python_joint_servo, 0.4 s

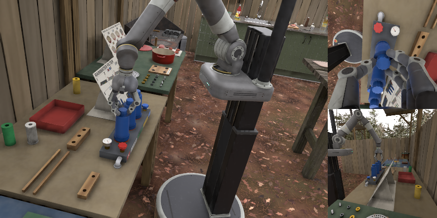R joints -13 34 -2 113 -9 38 14, 550 99 210, 1 -1 -100, 98 -22 1, 36, tips 0 -28 176, 30 18 177, 0 31 179, -30 19 176. Torso joints 932. Base. Camera 595 1159 813, -19 -86 -48, -98 15 12
arm.servo_j([-0.230, 0.600, -0.031, 1.967, -0.152, 0.661, 0.241])
arm.gripper.move(0.036)
arm.move_thumb(0.000, -0.028, 0.176)
arm.move_index(0.030, 0.018, 0.177)
arm.move_middle(0.000, 0.031, 0.179)
arm.move_ring(-0.030, 0.019, 0.176)
torso.move(0.932)
base.move(0.000, 0.000, 0.000)

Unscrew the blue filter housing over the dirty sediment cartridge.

arm.servo_j([-0.047, 0.612, 0.180, 1.959, -0.367, 0.684, -0.449])
arm.gripper.move(0.021)
arm.move_thumb(0.000, -0.019, 0.173)
arm.move_middle(0.000, 0.021, 0.177)
